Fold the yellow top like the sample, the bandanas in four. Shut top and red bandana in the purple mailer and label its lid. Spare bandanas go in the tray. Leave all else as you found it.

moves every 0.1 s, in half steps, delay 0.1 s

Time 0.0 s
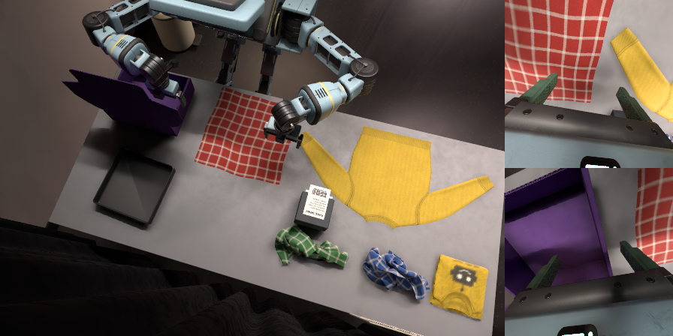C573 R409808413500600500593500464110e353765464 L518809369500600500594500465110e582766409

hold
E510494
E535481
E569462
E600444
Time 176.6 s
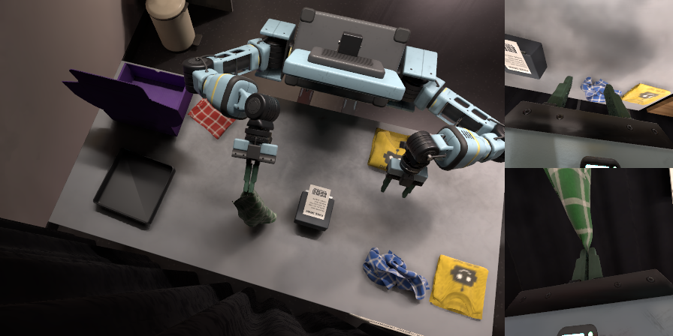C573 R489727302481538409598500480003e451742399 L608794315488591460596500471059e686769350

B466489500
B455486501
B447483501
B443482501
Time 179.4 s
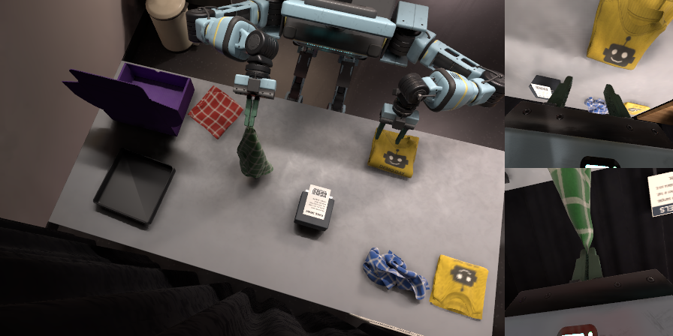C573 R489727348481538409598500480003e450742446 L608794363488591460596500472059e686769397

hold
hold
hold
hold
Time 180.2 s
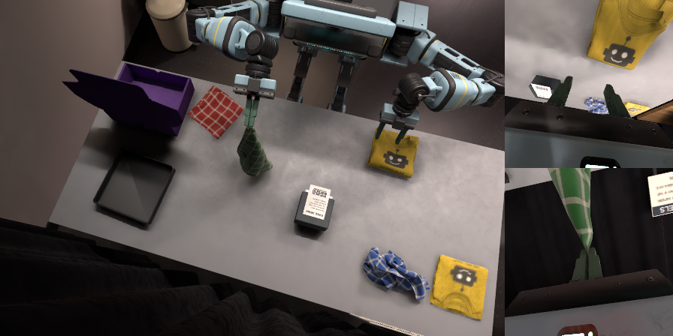C573 R489727348481538409598500480003e450742446 L608794363488591460596500472059e686769397

hold
hold
hold
hold
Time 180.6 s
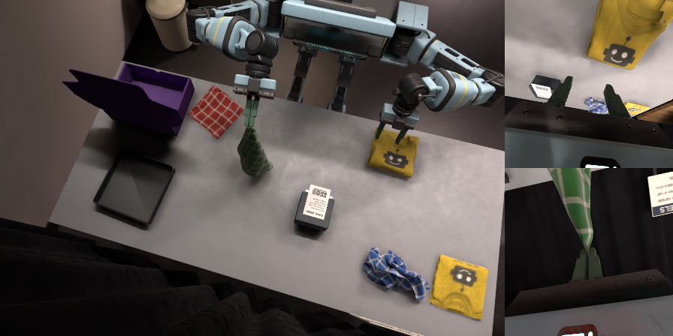C573 R489727348481538409598500480003e450742446 L608794363488591460596500472059e686769397

hold
hold
R502500501 L492500500498504501500
R505498503 L484500501497510503500
R507496504500498500500 L473500502497516505500
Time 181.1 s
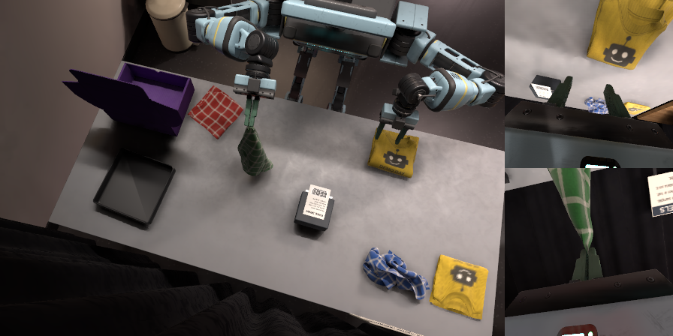C573 R489727348481538409598500480003e450742446 L607794363487590459596500471059e686769397

R509496503 L465502502495520506500
R510496505500498500500 L456502501493524506500
R512496507500498500500 L448502501492528509500
R514494506500496500500 L444500502490530509500
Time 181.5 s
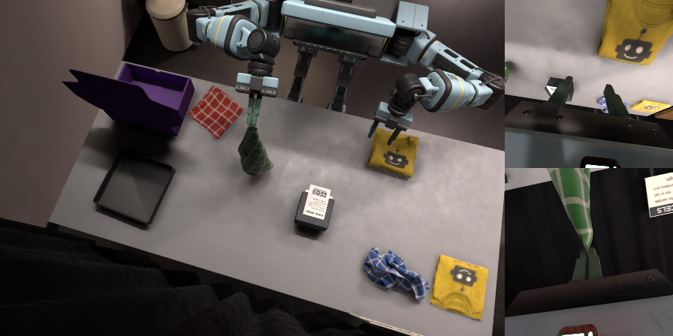C573 R491726349483538409598500481003e451741446 L600795363478588459590502457059e684770395

R516494506e502506493 L444502502490532509500
R514494506500498500500e503510489 L444500502490534509500
R514496506500498500500e505508488 L444502502492532509500
R516496506500496500500 L444502502492532509500
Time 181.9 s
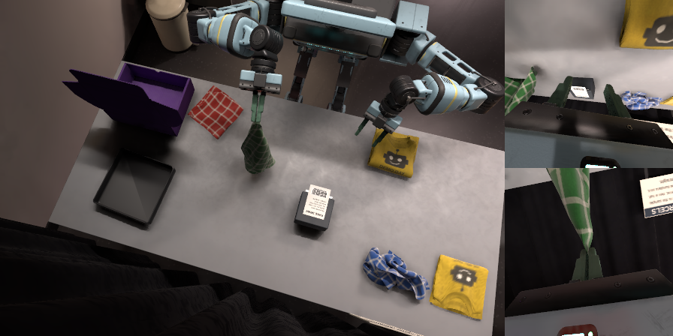C573 R494725351484538409599500483003e451742444 L588795363463584460577504437059e681772392

R516496506 L444502502492532509500e483508486
R514494506500498500500 L444500502490532509500e486506488
R515494508500498500500 L444500502491532511500
R513496509500496500500 L444500502493532511500
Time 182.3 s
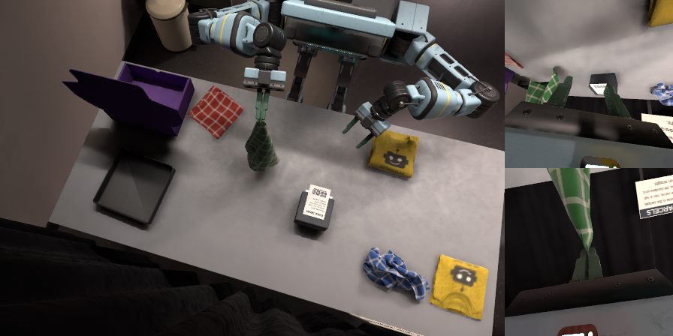C573 R498724352486538408599500485003e453742443 L576795364449578465560504420059e677773389

R514494506 L446500501492530509500
R512494505 L452502502492526507500
R512496505500498500500 L461502503493522506500
R507498504 L471500502495516506500
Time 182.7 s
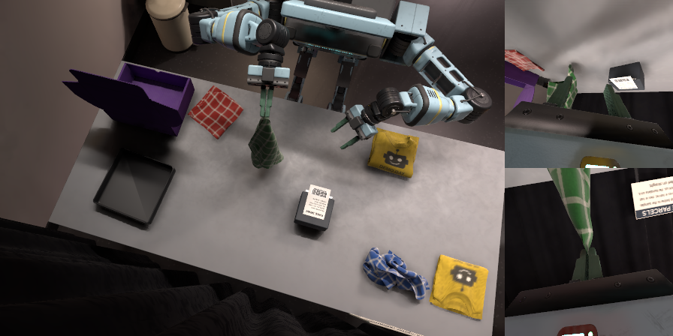C573 R500723353488538408599500487003e453741443 L564795364437573473540501408059e672776385

R505498503 L480500502497512505500
hold
L498500499
hold
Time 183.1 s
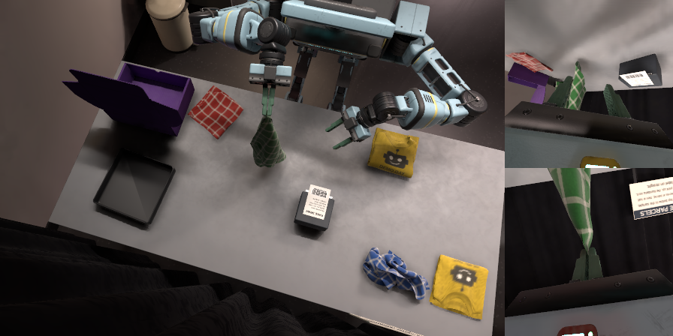C573 R502722354489538408599500488003e454741443 L560796364433571478531500405059e670778384

hold
hold
hold
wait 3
L487502504499500502500
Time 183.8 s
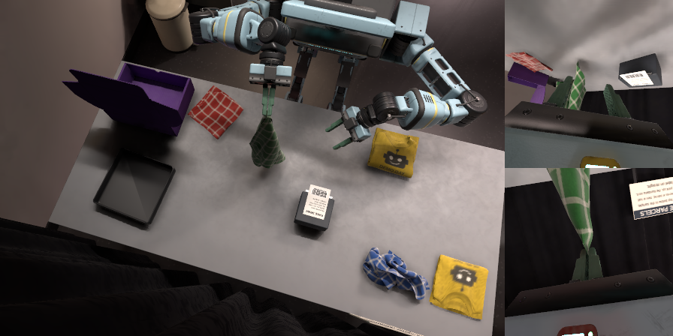C573 R502722354489538408599500488003e454741443 L560795364433571478532500405059e670778384

L471504507496500507500
L453506510496500514500e476508488
L441508513495500518500
L436510515493500519500
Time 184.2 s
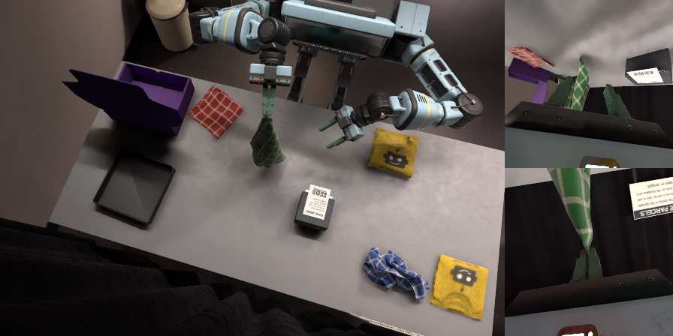C573 R502722354489538408599500488003e454741443 L552796366428565476531500405059e667779382

L435510513493500519500
L435508513493500519500
L438508514495500518500
L449506511496500516500
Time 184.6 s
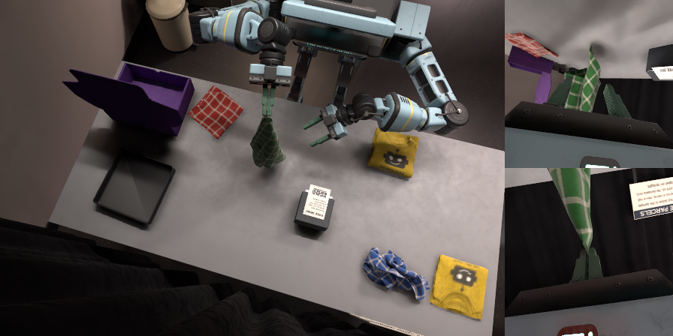C573 R502722354489538408599500488003e454741443 L538798369420553473531499405059e658785379

L464504506495500512500
L482502503
hold
L500500500
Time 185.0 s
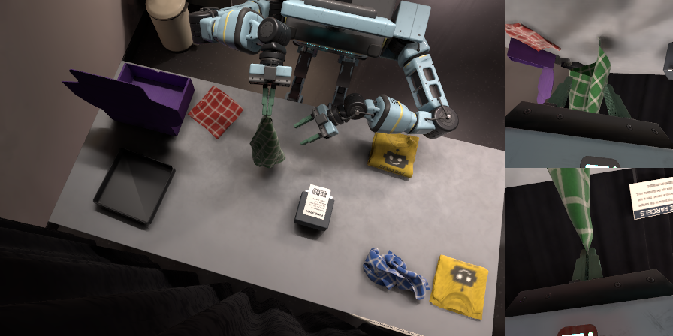C573 R502722354489538408599500488003e454741443 L531799370416547472531499405059e652790377

hold
R500500500499500498500
R500498500500502494500
R500498500500504492500
R500496500500506485500 L502498501
R498494501499508482500
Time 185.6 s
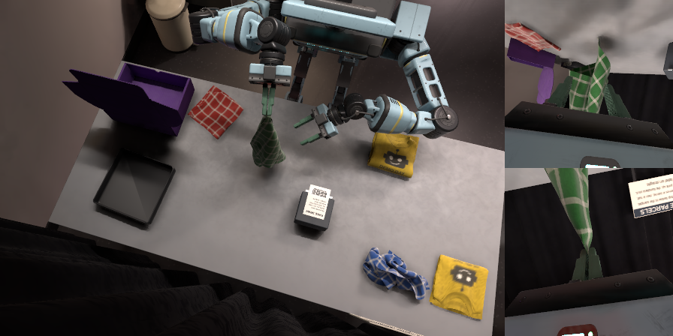C573 R502722354489538408599497487003e454741443 L531799370416547472531499405059e652790377

R496492501499510475500 L502498499
R496490501498512471500 L502500499
R496490501499512469500 L502498501
R498492501499512469500 L502498501e506494500
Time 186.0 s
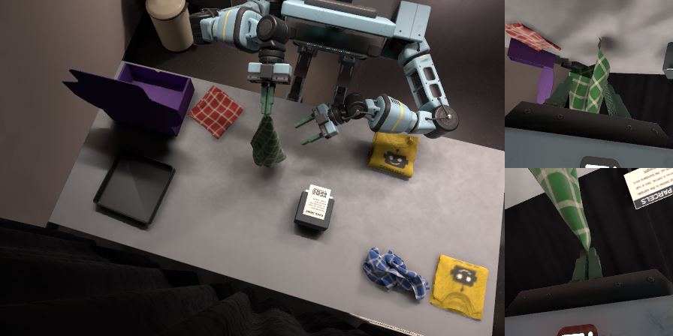C573 R501720354489539408596479480003e454741442 L532799370416547472531499405059e652790377

R498494501499514467500 L504498501e504494501
R498494501497514468500 Le504496501
R498496501497514470500 L502498501
R498496501497514470500 L502498501501500502500
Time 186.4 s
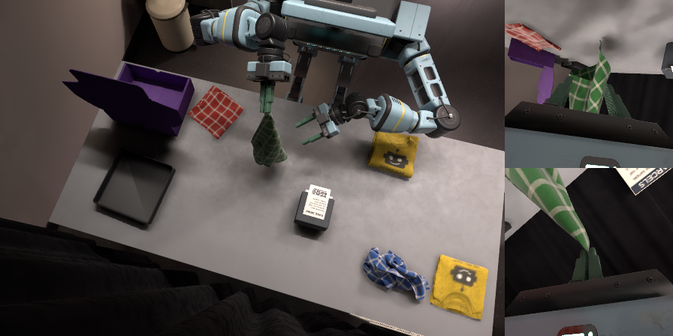C573 R501719354490540409585457471003e455741441 L533799370416547472531499405059e653789378

R498496501499514469500 L502498501
R498496501499514469500
R498496501499514469500 L502498501
R498496501497516470500 L504498501
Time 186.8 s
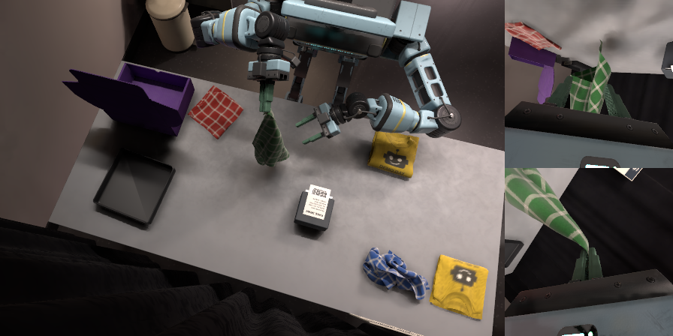C573 R500718355489541410569438463003e456742440 L533798371416547472531500405059e654789378

R498498501497516470500
R500498500499514469500 L504500499
R498498501499514469500 L504500499
R498498501497516470500 L502498501
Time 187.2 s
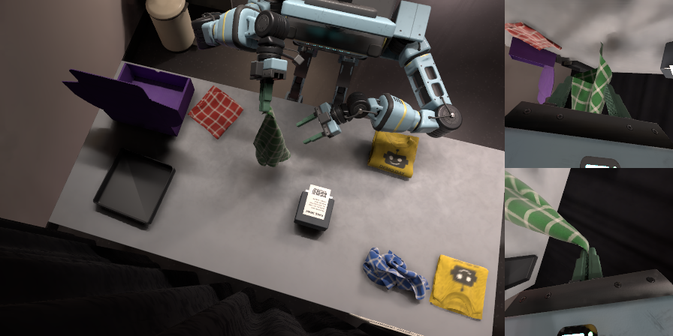C573 R500718355489543410549424458003e457742439 L534798371416547472531500405059e654789378

R500498500497516470500 L502498501
R500496500499514469500 L502498501
R498496501499514469500 L504498501
R498498501498516471500
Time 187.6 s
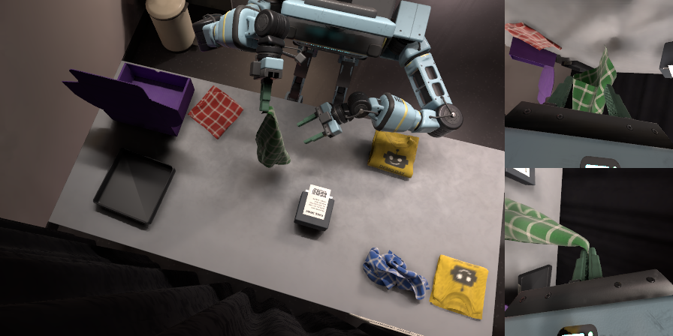C573 R500717355489544411525414454003e458743438 L534798371416547472531500405059e655789378

R498500501498516471500 L502498499
R500500500497514470500 L502498501
R500500500499514469500 L502498501
R500500500499514469500 L502498501
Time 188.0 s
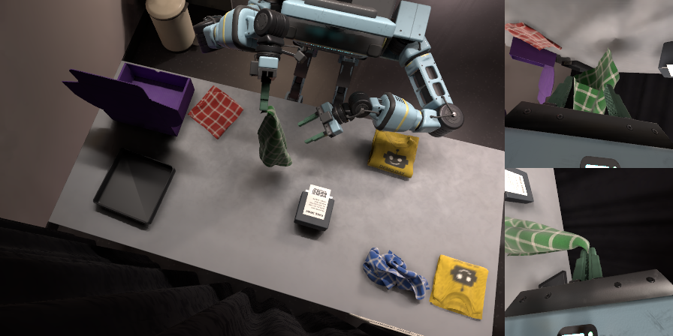C573 R500717355489545411499411455003e458743437 L535797371416547472531500405059e656789378

R500498500497516470500
R500498500497516470500 L502498501
R500500500497516470500 L504498501
R500500500497516470500
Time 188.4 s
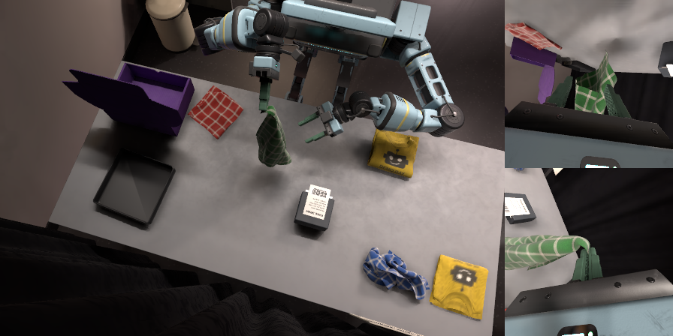C573 R500717355489546412474413457003e459744435 L535797371416547472531500405059e656788378

R500500500497516470500 L502498499
R500500500498516471500 L502498501
R500500500498516471500 L504498501
R500500500497518470500
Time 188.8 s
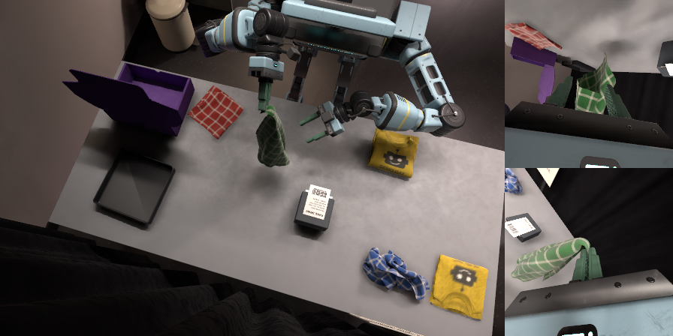C573 R499717355489547412450421464003e460745434 L536797371416547472531500405059e657788379

R500500500497518470500 L502498499
R500500500497516470500 L502498501
R498500501498516471500
R498500501498516471500 L502500501
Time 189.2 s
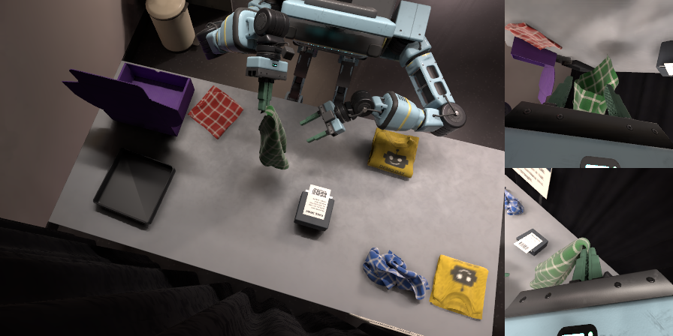C573 R500717355489548413429435473003e461746433 L537796372416547472531500405059e657788379

R500500500497516470500 L504500501
R502500499497516470500 L504498501
R502498499497516470500
R500498500497516470500 L502498499
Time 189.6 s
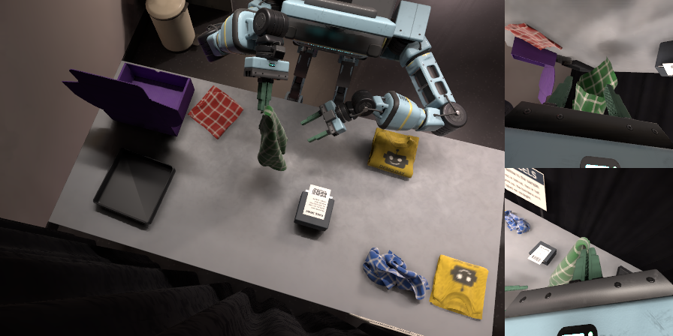C573 R499717355489549413414452484003e462747431 L538796372416547472531500405059e658788379

R498500501498516471500 L502498501
R500500500498516473500 L502498501
R500500500499514475500
R500500500498512480500 L502500499
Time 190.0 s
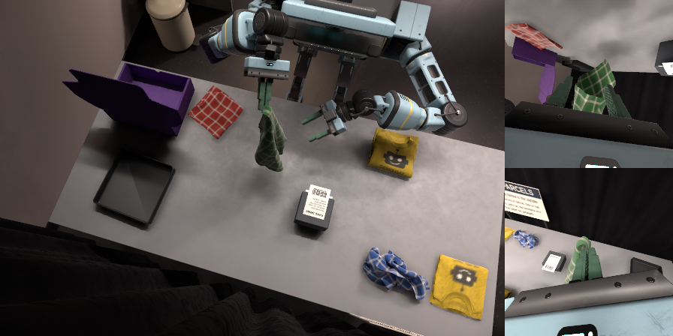C573 R499717355489550414404472496003e463748430 L538796372416547472531500405059e658788379

R500500500497510484500 L502500499
R500500500499506490500
R500500500500502494500
hold
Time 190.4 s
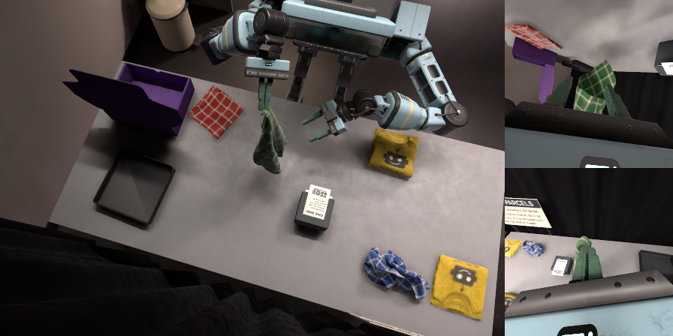C573 R499717355489550414401484503003e464748429 L538795372416547472531500405059e659788379

hold
hold
hold
hold
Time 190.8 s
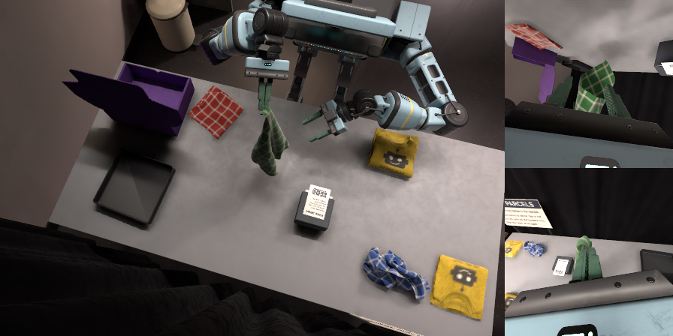C573 R499717355490550414401485503003e464748429 L538795372416547472531500405059e659788379

hold
hold
L499498502500498500500
L493494504499494502500
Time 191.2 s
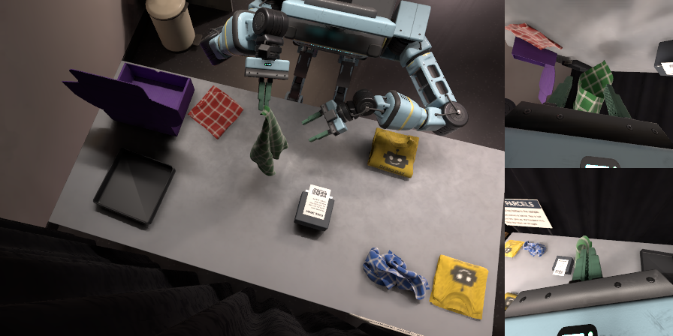C573 R499717355490550414401485503003e464748429 L538796372416547472531500405059e659788379

L485486506498490507494
L474480512497484509500
L465472515493478512495
L457466517492474515500
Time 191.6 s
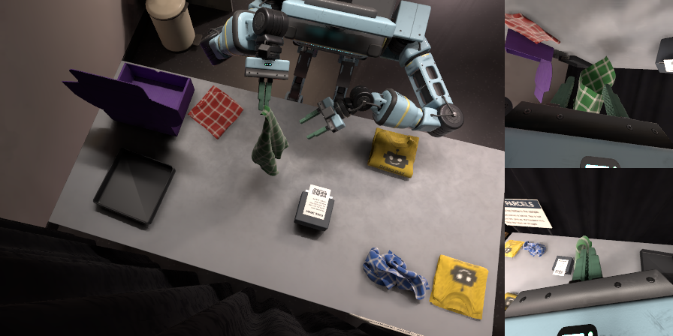C573 R499717355490550414401485503003e464748429 L535793373416543465538500408053e654789378

L455464518491472517495e414508484
L455464516491472517500e407504488
L455464516491472517495e400502494
L453464510488472516500e398498499
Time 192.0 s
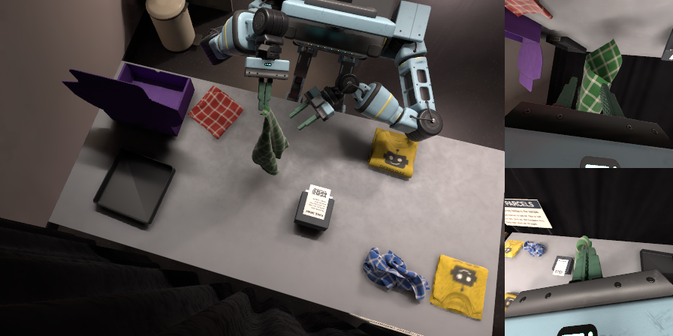C573 R499717355490550414401485503003e464748429 L526785377421530447556500417043e636791375

L451466504488472514496e399492505
L452468500487474512500e407488511
L454470499489476512500e417486514
L464478498490480509500
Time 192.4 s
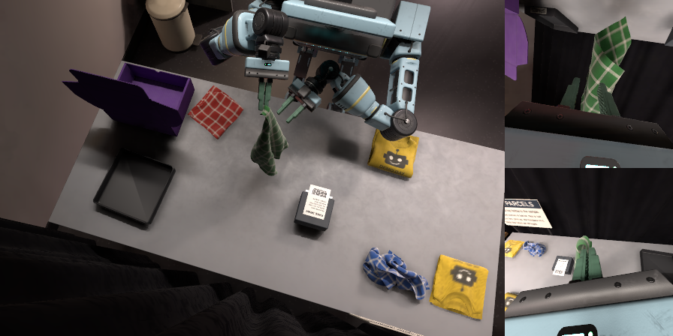C573 R499717355490550414401485503003e464748429 L515778378431516430571500430034e615789375

L474486497493486506500
hold
L498498499499498502497
hold
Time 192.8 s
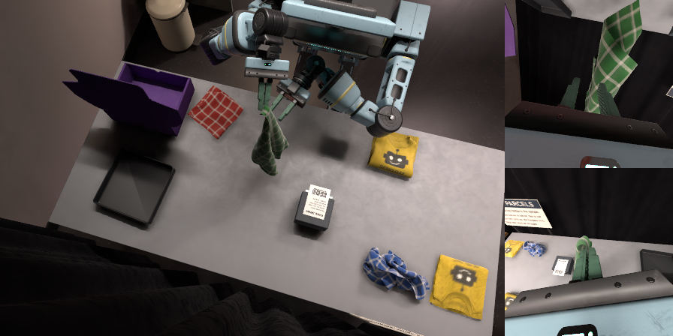C573 R499717355490550414401485503003e464748429 L509774378438509422578500438034e604788378

hold
hold
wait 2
L493502492500500500497
L484504480498500501494
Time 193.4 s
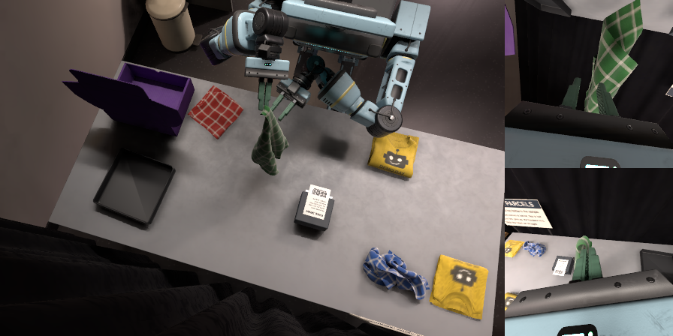C573 R499717355490550414401485503003e464748429 L509774377438508422579501438031e604788378

L477504471
L476504468498500501497
L479502471e496498501
L482502476498500501500e496496501
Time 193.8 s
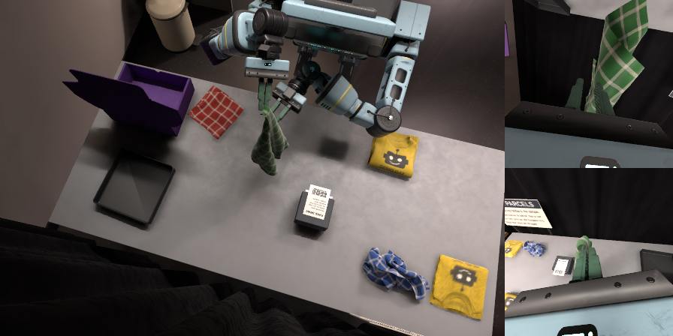C573 R499717355490550414401485503003e464748429 L505775372438507422579500438022e604789378

L490502486e498496501
L497502497498500501500
L500500500
hold
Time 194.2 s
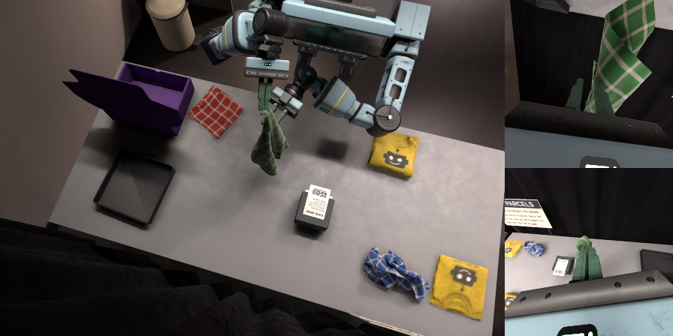C573 R499717355490550414401485503003e464748429 L503775369439506421579500438022e603788378

hold
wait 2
L496500495
L491500490
L487500485
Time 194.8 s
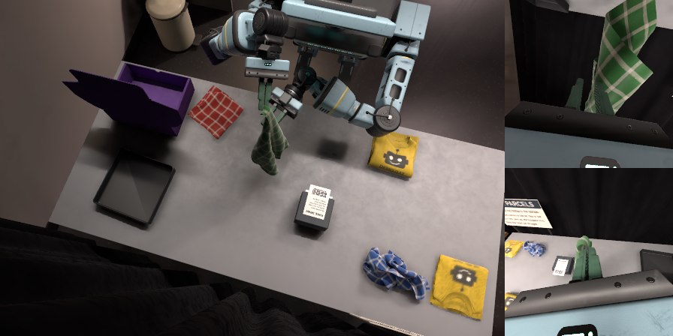C573 R499717355490550414401485503003e464748429 L502775368439506421579500439022e603788378

L485502484501500502500
L487502483
L490500486
L494500493
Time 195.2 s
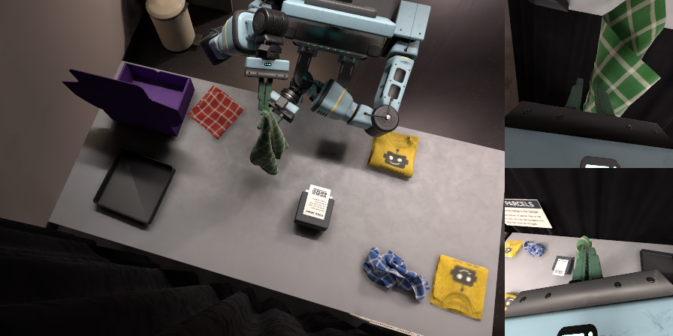C573 R499717355490550414401485503003e464748429 L499776364439506421579500439022e602789379

hold
hold
hold
hold
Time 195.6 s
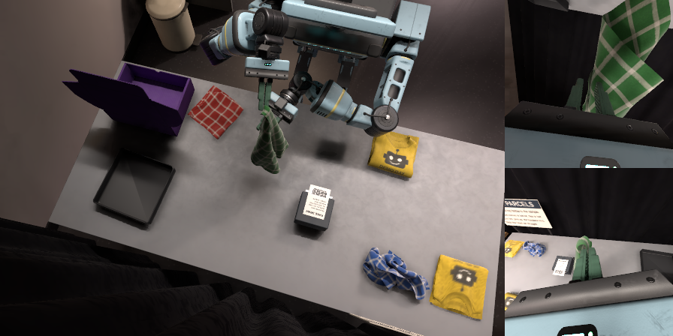C573 R499717355490550414401485503003e464748429 L499776364439506421579500439022e602789379

hold
hold
hold
hold
hold
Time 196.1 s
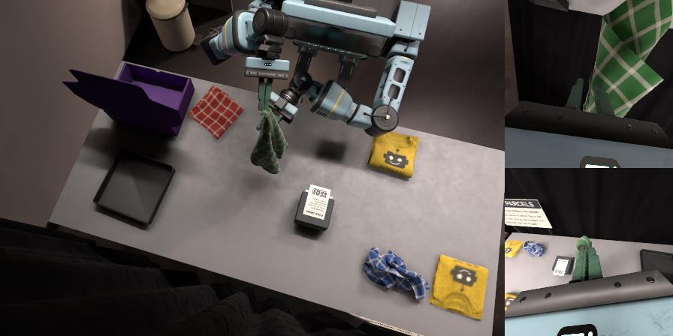C573 R499717355490550414401485503003e464748429 L499776364439506421579500438022e602789379

hold
hold
hold
L499502502500498500500
L495506504
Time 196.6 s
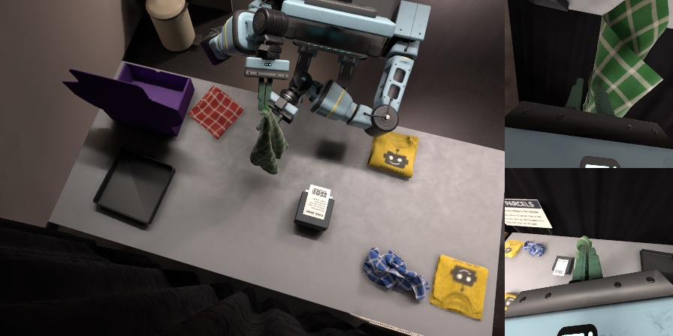C573 R499717355490550414401485503003e464748429 L499776364439506421579500438022e602789379

L493510504
L495510504498500501500
hold
hold
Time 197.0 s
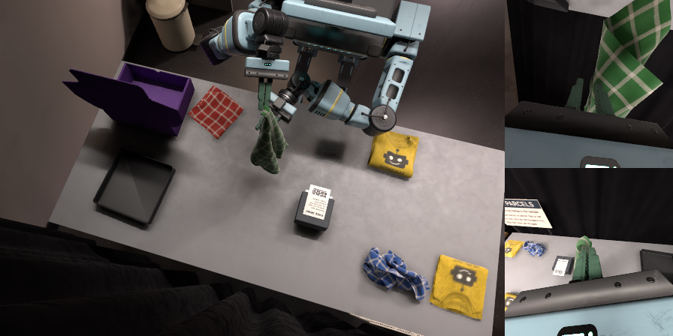C573 R499717355490550414401485503003e464748429 L498777365439505421579500439022e600790379

hold
L500502500
L498500501
L497500503
L495498506
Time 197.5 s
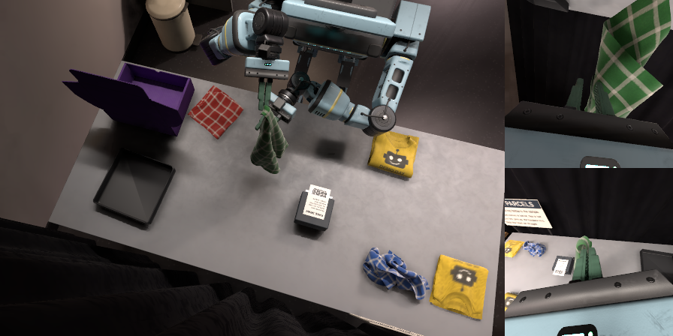C573 R499717355490550414401485503003e464748429 L497778365439505421579500439022e600790380

L493498506502500499500e496488499
L490498503e494486500
L489498499e492496502
L491498497
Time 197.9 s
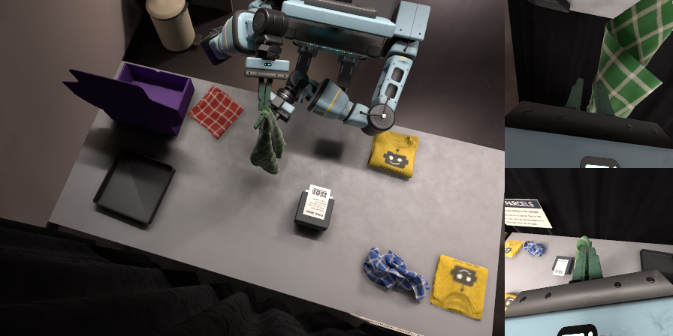C573 R499717355490550414401485503003e464749429 L496777366439505421579500439022e599789380

L493498496
L494500495
hold
hold
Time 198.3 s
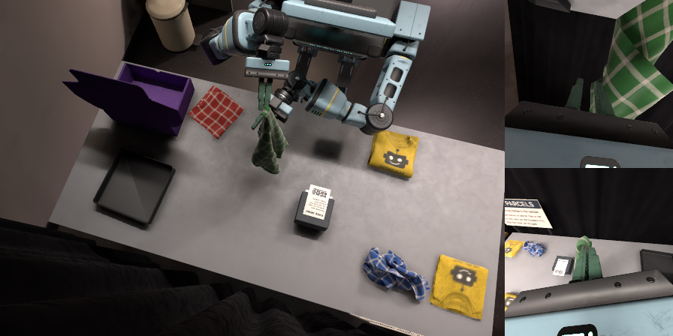C573 R499717355490550414401485503003e464748429 L494777365439505421579500439022e597789380

hold
hold
hold
hold
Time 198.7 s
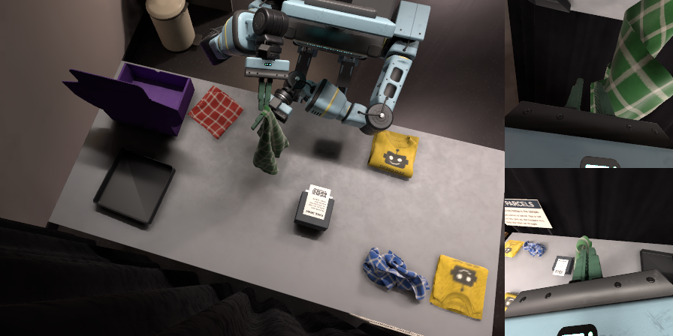C573 R499717355490550414401485503003e464749429 L494777365439505421579500439022e597789380

hold
hold
hold
hold
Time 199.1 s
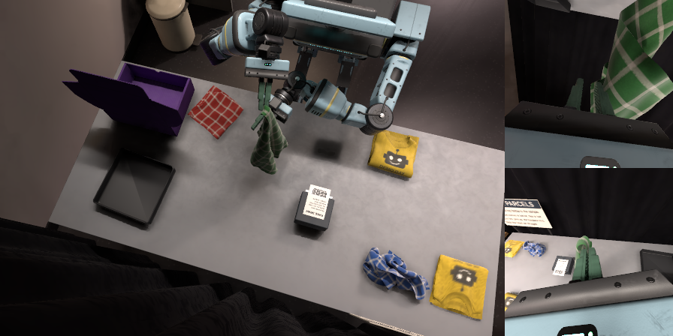C573 R499717355490550414401485503003e464749429 L494777365439505421579500439022e597789380

hold
hold
hold
hold
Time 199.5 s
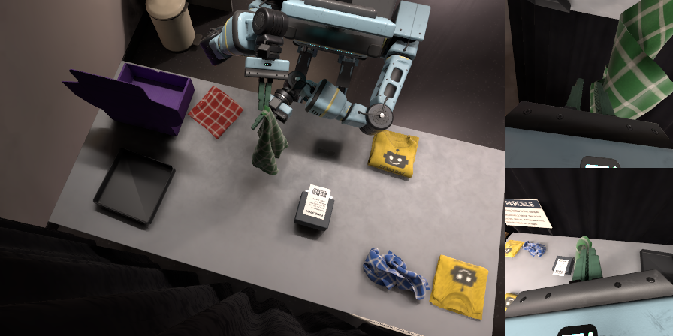C573 R499717355490550414401485503003e464749429 L494777365439505421579500439022e597789380

hold
hold
hold
hold
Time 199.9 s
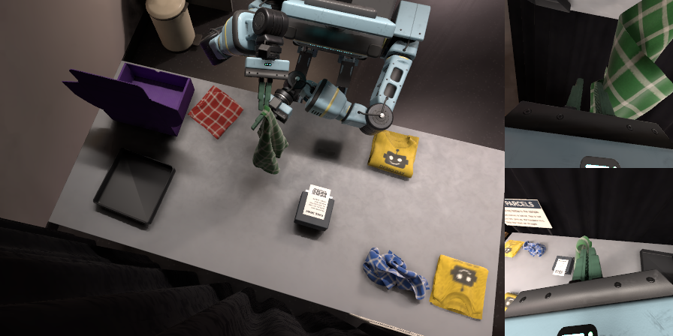C573 R499717355490550414401485503003e464749429 L494777365439505421579500439022e597789380

hold
hold
hold
hold
